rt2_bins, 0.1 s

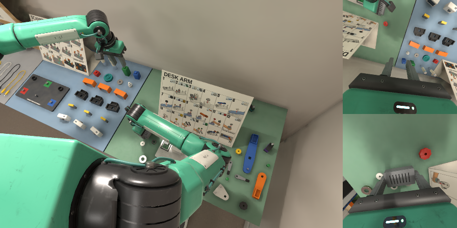R 408 -55 39, 0 1 -100, 91 -41 0, 77. L 622 49 321, 0 0 -100, 19 98 0, 37. Base. Camera 89 -326 968, 41 15 -90, 11 -99 -11

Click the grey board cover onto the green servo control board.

0 122 116 133 128 128 132 100 128 128 128 128 128 128 170 128 128 128
